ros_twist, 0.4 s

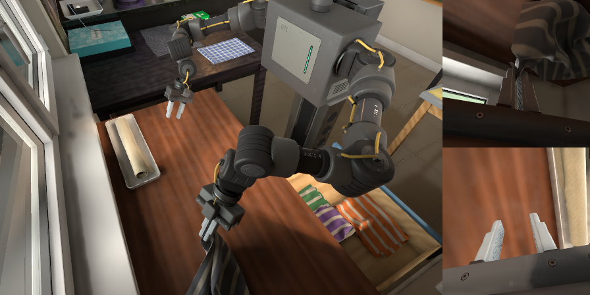R 561 -202 887, 50 16 -85, 87 -4 50, 39. L 699 369 987, 52 13 -84, -24 97 0, 6. Camera 783 602 1606, -32 -57 -76, -86 51 -1

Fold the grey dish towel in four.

right_twist: {linear: {x: 0.001, y: 0.000, z: -0.003}, angular: {x: 0.00, y: 0.00, z: 0.00}}
right_gripper: {position: 0.040}
left_twist: {linear: {x: -0.001, y: 0.000, z: 0.038}, angular: {x: 0.00, y: 0.00, z: 0.00}}
left_gripper: {position: 0.007}
